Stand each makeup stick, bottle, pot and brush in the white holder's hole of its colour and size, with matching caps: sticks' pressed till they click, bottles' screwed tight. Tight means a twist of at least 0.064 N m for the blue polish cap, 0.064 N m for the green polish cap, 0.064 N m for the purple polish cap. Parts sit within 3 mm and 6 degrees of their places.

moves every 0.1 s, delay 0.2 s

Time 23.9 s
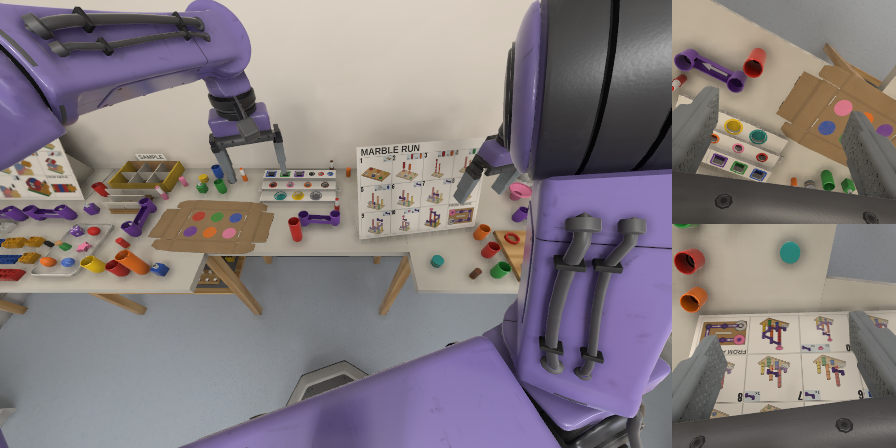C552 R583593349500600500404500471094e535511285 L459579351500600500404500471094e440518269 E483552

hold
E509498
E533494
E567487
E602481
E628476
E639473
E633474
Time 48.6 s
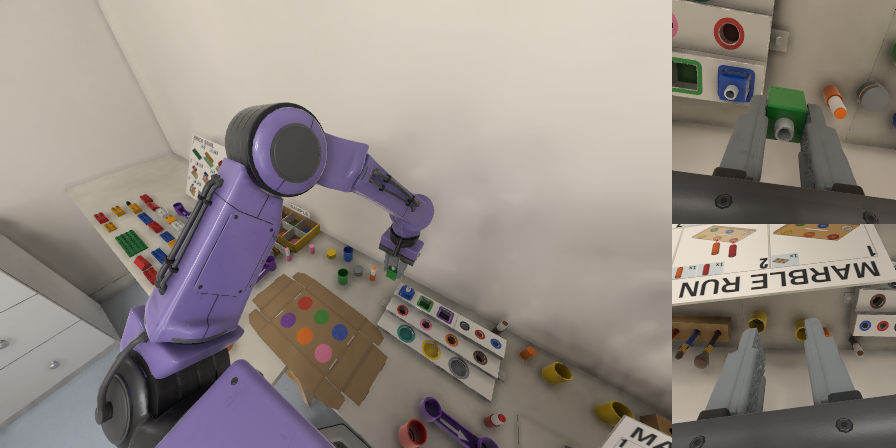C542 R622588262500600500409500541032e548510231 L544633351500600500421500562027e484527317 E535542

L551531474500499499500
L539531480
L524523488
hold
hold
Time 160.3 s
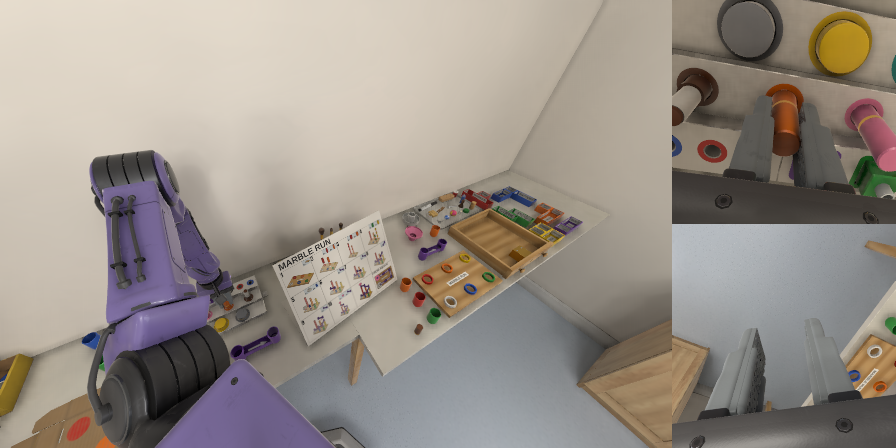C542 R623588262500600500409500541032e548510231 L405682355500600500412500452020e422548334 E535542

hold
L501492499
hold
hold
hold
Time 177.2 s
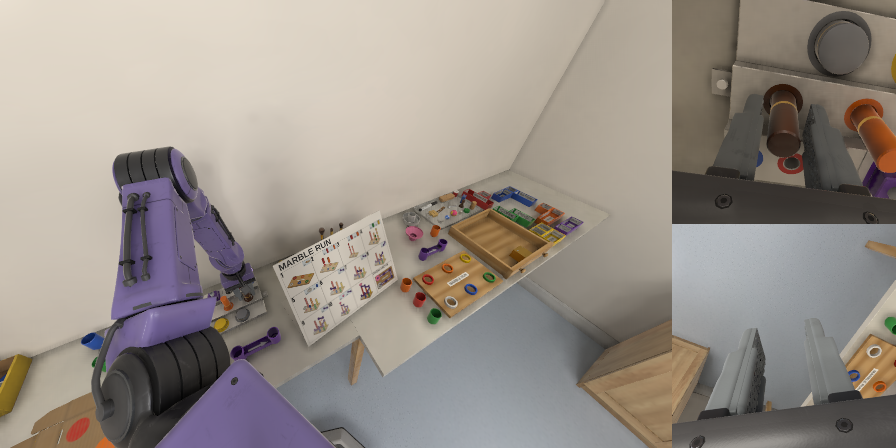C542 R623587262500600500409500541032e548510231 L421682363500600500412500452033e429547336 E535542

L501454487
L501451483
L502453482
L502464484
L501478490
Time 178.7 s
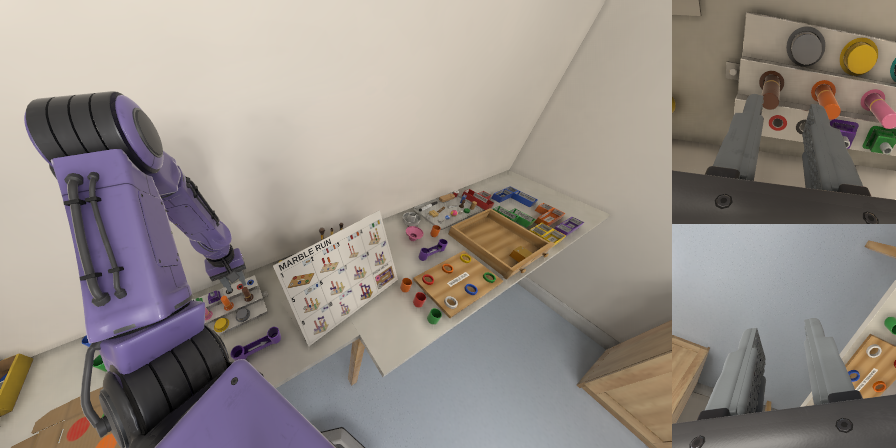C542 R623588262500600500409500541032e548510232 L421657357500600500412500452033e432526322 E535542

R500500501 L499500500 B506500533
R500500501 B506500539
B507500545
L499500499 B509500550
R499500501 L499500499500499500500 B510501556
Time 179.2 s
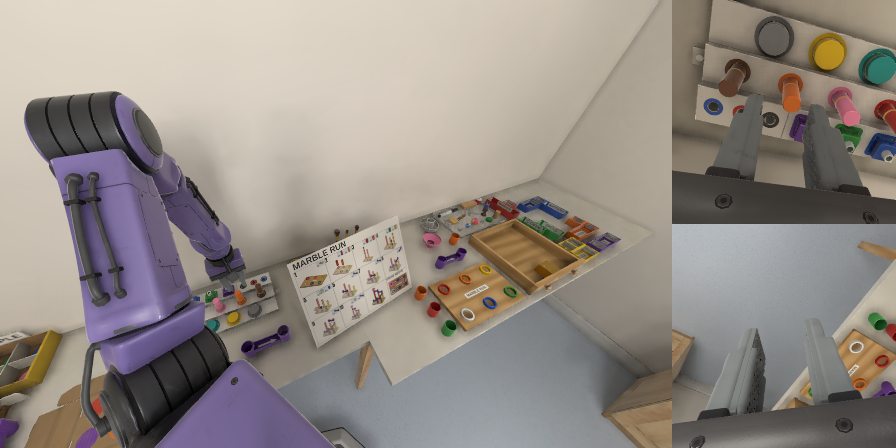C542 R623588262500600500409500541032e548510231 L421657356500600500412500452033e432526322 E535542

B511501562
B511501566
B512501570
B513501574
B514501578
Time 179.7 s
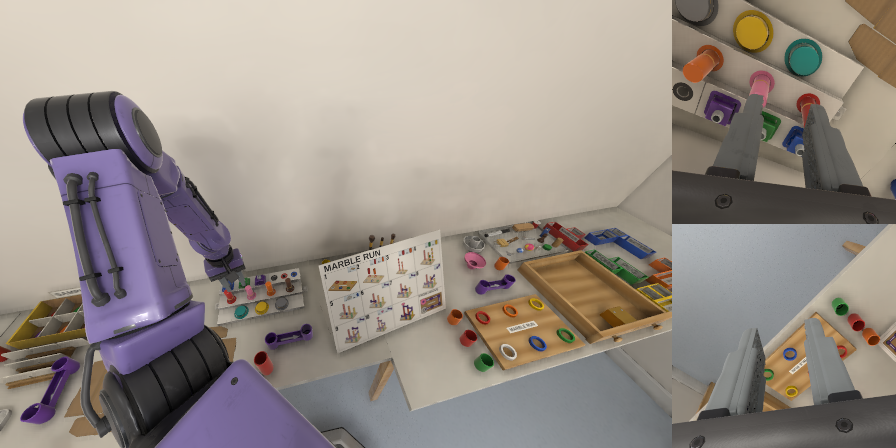C542 R622588262500600500409500541032e548510233 L421657356500600500413500452033e430526320 E535542

B515501581
R500500501 B515501585
L499500500 B515501587
B515501589
B516501590
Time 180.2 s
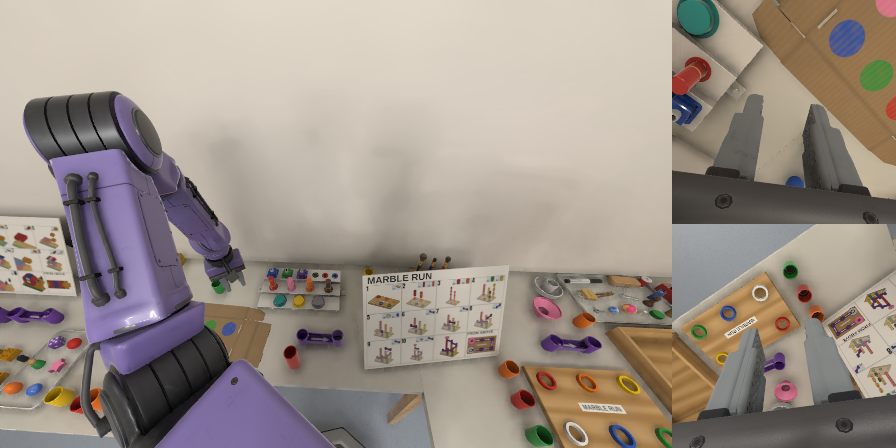C542 R622588262500600500409500541032e548510231 L421657356500600500413500451033e432526322 E535542

B516502591
B516502592
B516502591
B516502590
B515502589
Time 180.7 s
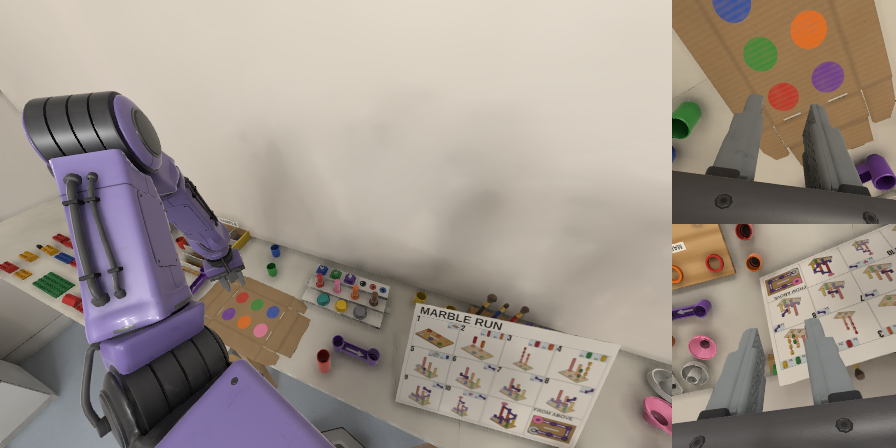C542 R622588262500600500409500541032e548510234 L421657356500600500413500451033e429526320 E535542

B515502587
B515502584
B515502582
B514501579
B513501576
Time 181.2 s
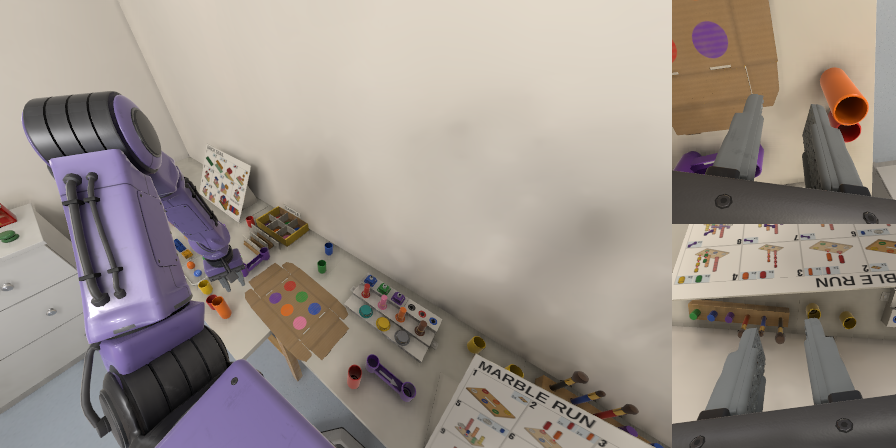C542 R622588262500600500409500541032e548510231 L421657356500600500413500451033e432526322 E535542

B512501572
B512501569
B511501563
L501500500 B510501558
B509501553
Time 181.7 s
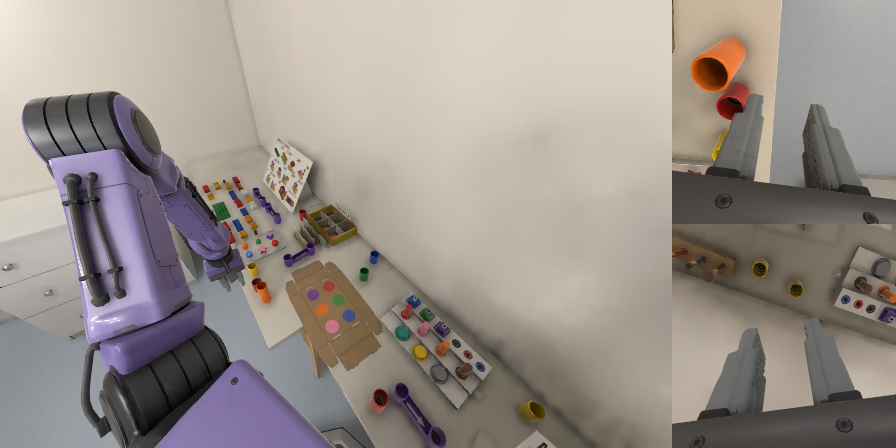C542 R622588262500600500409500541032e548510231 L421657356500600500413500451033e432526321 E535542

B508501547
R500500498 B507501541
B506501535
L501499500 B505501529
B503501522
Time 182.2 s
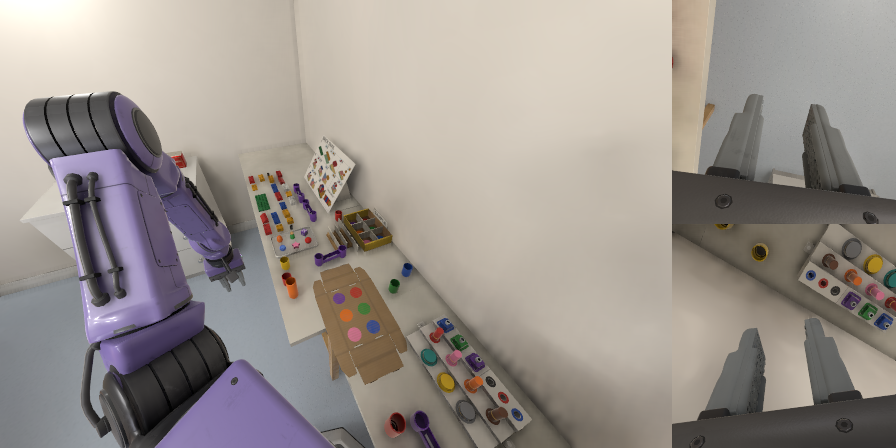C542 R622588262500600500409500541032e548510231 L421657356500600500413500451033e432526321 E535542

R501500499 B502501516
R501500498 L501500500 B501501509
hold
hold
hold
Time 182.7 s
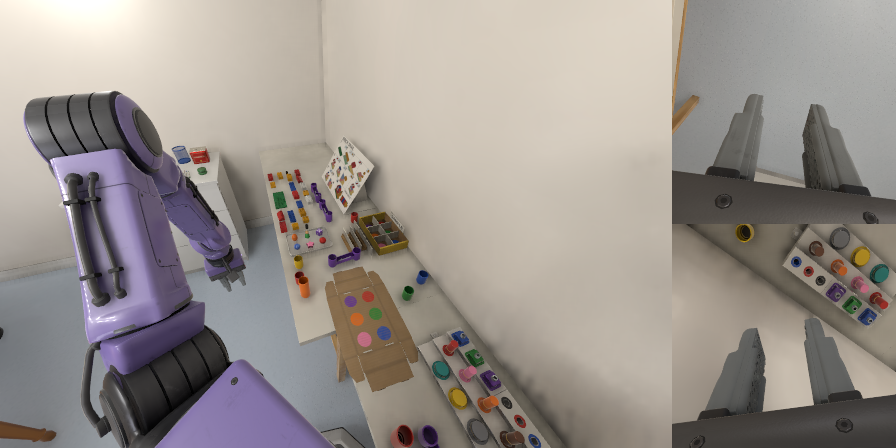C542 R623588262500600500409500541032e548510231 L421657356500600500413500451033e433526322 E535542

hold
hold
R503509487 B500500500
R507519474
R513529457
R517534446
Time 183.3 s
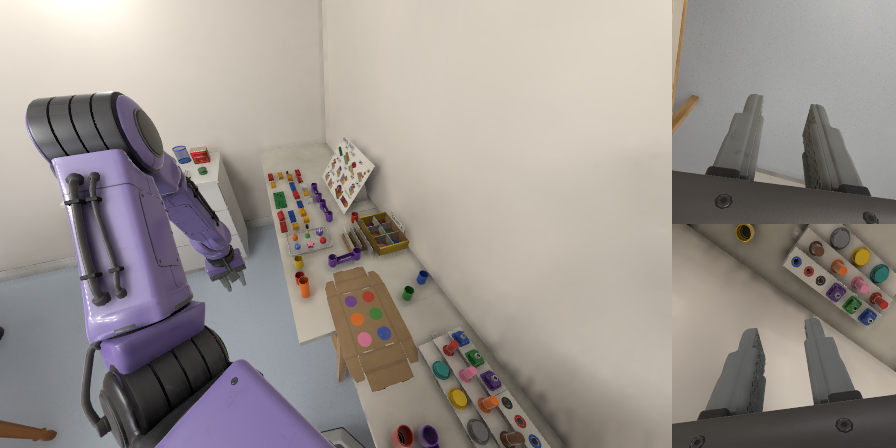C542 R623589260500600500409500541032e549510230 L421657356500600500413500451033e433526322 E535542

R519536439500499499500
R519537436e525496490
R519537435
R519538435499499500500e534501495
R520538435e537506503
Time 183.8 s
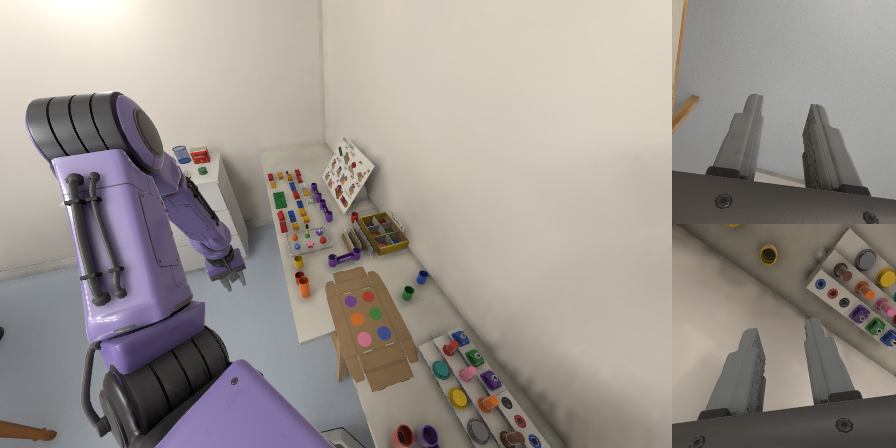C542 R629601240500600501408499540032e557508226 L421657356500600500413500451033e433526322 E535542

R521539435e541511513
R521539435499499499500e545513511
R521539435e549513499
R521539436
R521540436
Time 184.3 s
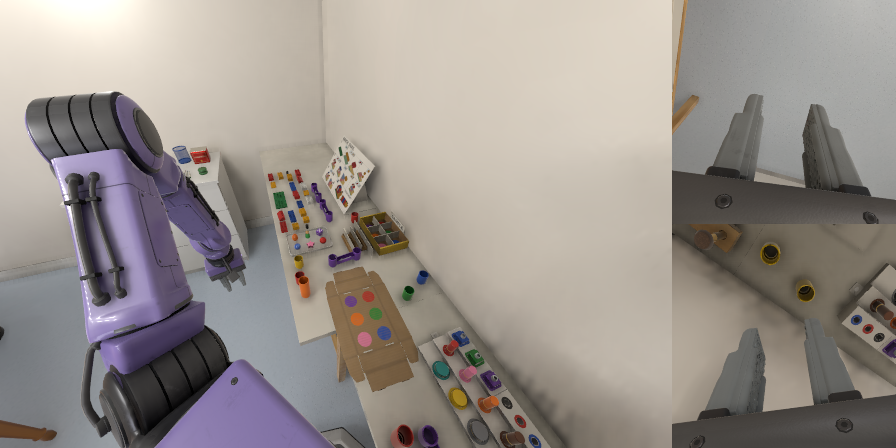C542 R636614219499600501408499539032e569510227 L421657356500600500413500451033e433526322 E535542

R522541436499499499500
R523542436
R523542437
R523543438
R523543439e546533460
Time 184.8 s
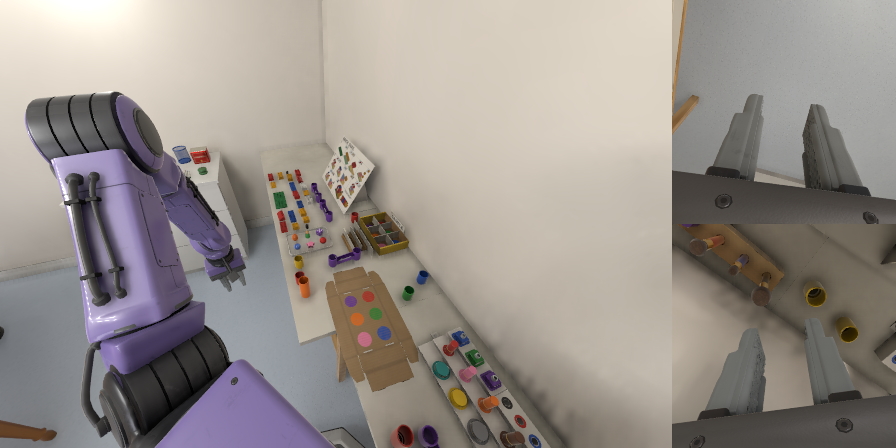C542 R644629195500600501408499538032e589516218 L421657356500600500413500451033e433526322 E535542

R523544439499499499500
R524544440
R525545440
R526546441
R526547442
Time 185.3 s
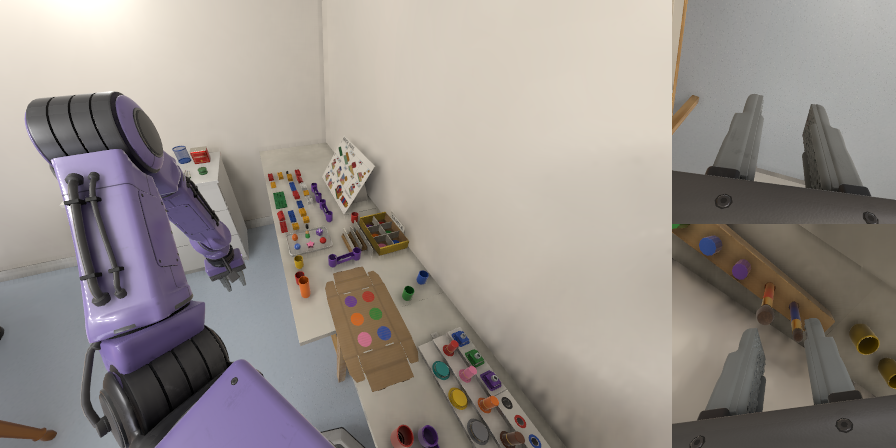C542 R654647170500600501407499537032e609531198 L421657356500600500413500451033e433526322 E535542

R527548444499499499500
R527548447
R525545454
R521539462
R514526475
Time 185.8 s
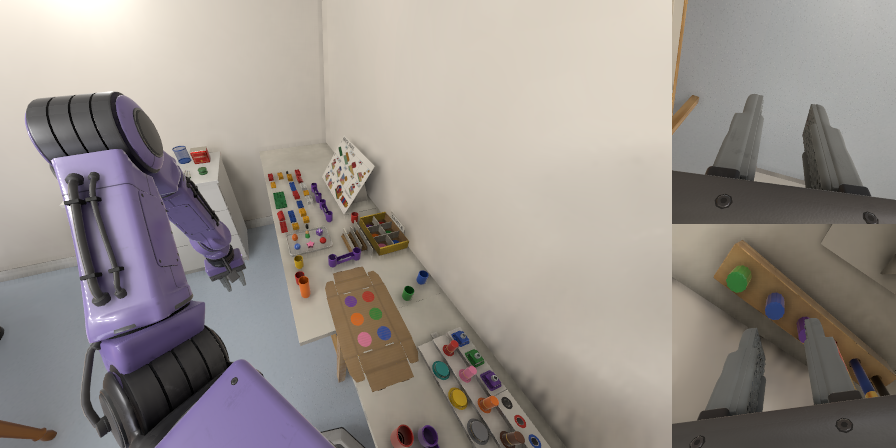C542 R663663151500600500407499537032e617547185 L421657356500600500413500451033e433526322 E535542

hold
R504505495
hold
R501500500500500500500
hold
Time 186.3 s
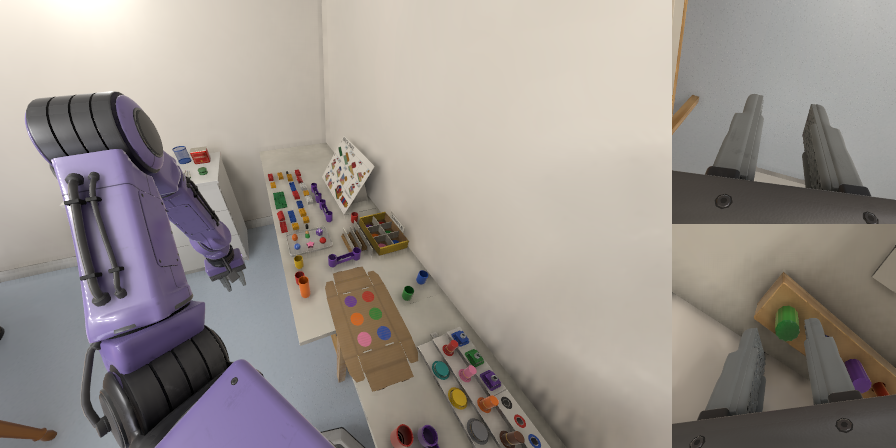C542 R668673141500600500407500536032e619560177 L421657356500600500413500451033e433526322 E535542

hold
hold
E499501
E485502
E460504
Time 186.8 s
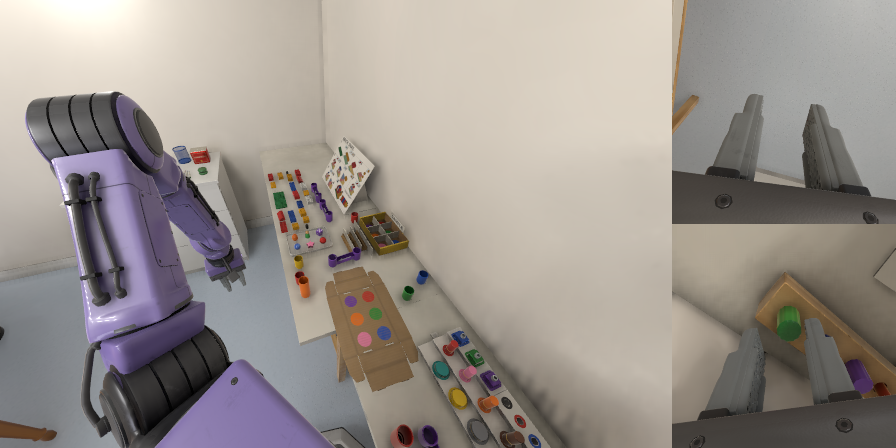C542 R668674141500600500407500536032e619561177 L421657356500600500413500451033e433526322 E535542

E426506
E393508
E365511
E348512
E341513
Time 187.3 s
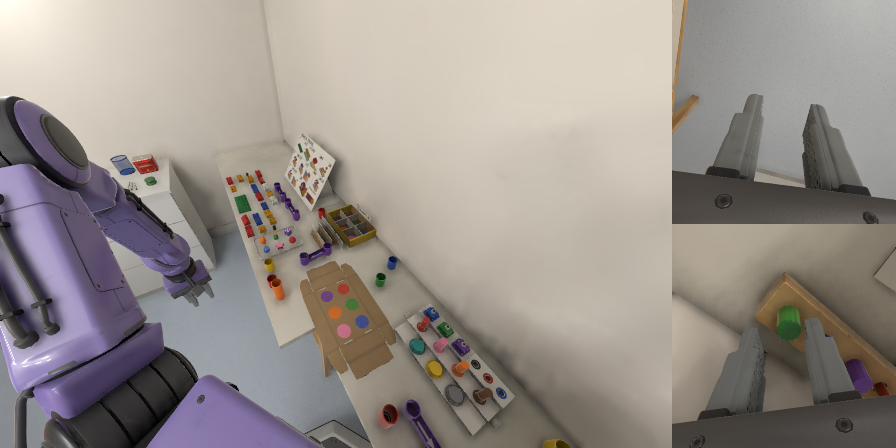C543 R688673195500600500400500507032e631560215 L389656328500600500431500428033e410526298 E518543

E347513
E363511
E390509
E425506
hold
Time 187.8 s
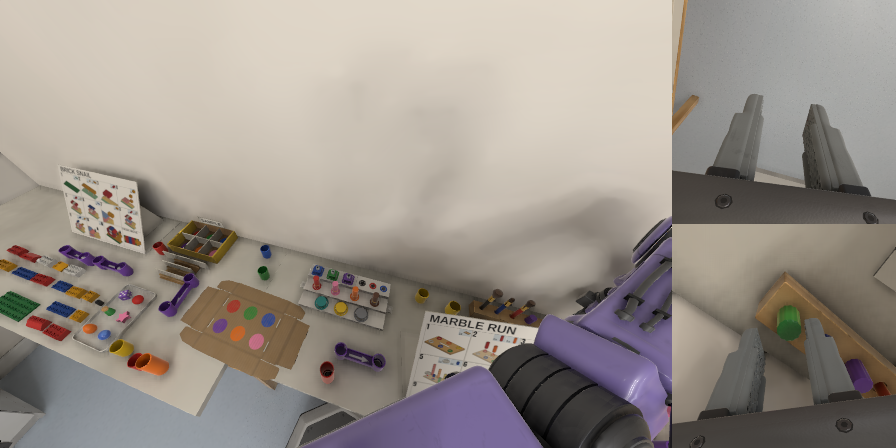C547 R663672339500600500424500435032e608559313 L356656224500600500501500400033e392525218 E473547

hold
hold
hold
hold
hold
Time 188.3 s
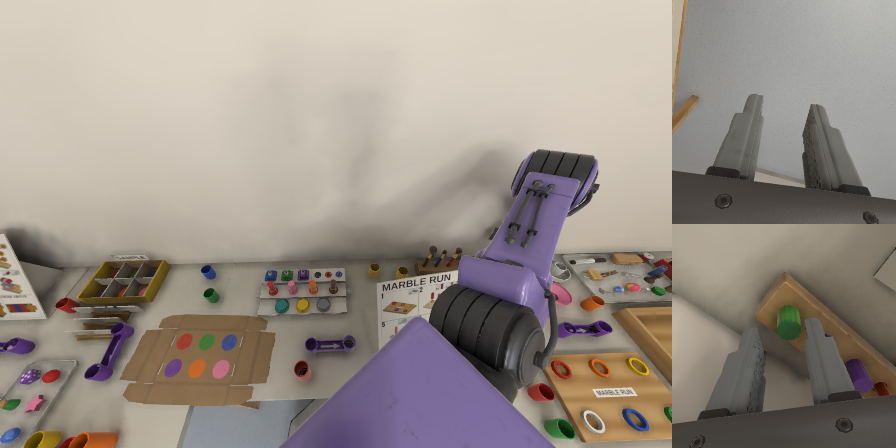C548 R639672369500600500438500422032e591559333 L361655196500600500521500402033e397525197 E462548

hold
R499509498
R498517497
R498523497
R498523499
R499516499
hold
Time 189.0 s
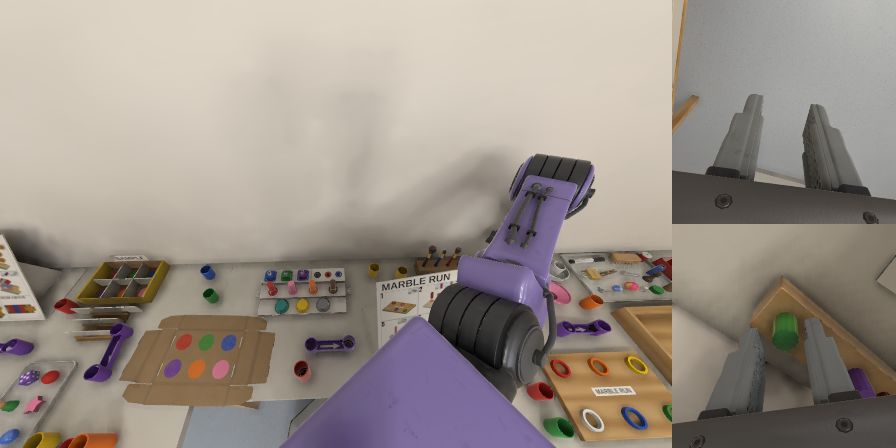C548 R639676368500600500438500422032e592561333 L361655196500600500521500402033e398525197 E462548

R500503500
hold
hold
hold
R500500500500500500467
hold
